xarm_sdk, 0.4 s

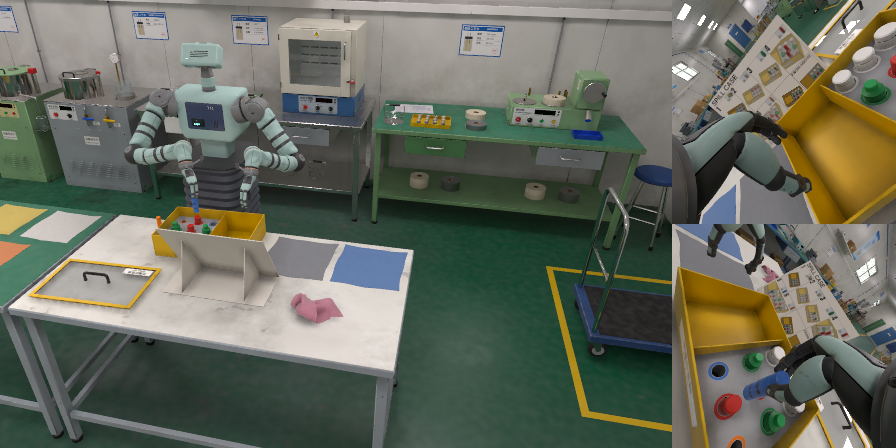R 395 69 209, 0 0 -100, 82 57 0, 16, tips 13 24 105, 18 52 105, 3 54 105. L 389 309 198, 0 1 -100, -100 -5 0, 60, tips 13 -3 105, 17 -76 105, 3 -76 105. Base. Camera 2229 1109 1232, -85 -18 -50, -22 98 1
right.set_servo_cartesian([394.9, 69.1, 209.3, 180.0, -0.1, 124.9])
right.set_gripper_position(172)
right.move_thumb(12.9, 24.5, 104.5)
right.move_index(18.0, 52.4, 104.8)
right.move_middle(2.6, 54.4, 105.2)
left.set_servo_cartesian([389.4, 309.4, 198.3, -179.7, 0.3, -87.2])
left.set_gripper_position(637)
left.move_thumb(12.5, -2.9, 104.6)
left.move_index(17.4, -75.9, 105.3)
left.move_middle(3.2, -75.9, 105.1)
base.move(0.0, 0.0, 0.0)

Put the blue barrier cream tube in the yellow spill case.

right.set_servo_cartesian([377.1, 124.1, 200.4, 179.8, -0.2, 124.9])
right.set_gripper_position(15)
right.move_thumb(11.9, 37.5, 100.5)
right.move_index(17.0, 47.8, 103.1)
right.move_middle(3.7, 46.6, 101.3)
left.set_gripper_position(634)
left.move_thumb(12.6, -2.7, 104.6)
left.move_index(17.6, -75.0, 105.9)
left.move_middle(3.2, -76.0, 105.0)
base.move(0.2, -0.1, 0.0)
